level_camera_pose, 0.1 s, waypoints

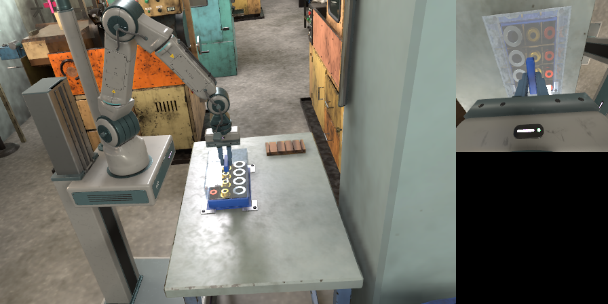R -83 682 1059, 0 100 0, -100 0 3, 15. Base. Camera 796, -6 52 85, 99 11 0
R479670515500600500400500503015 B500500500

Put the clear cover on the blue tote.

R479673515500600500400500502009
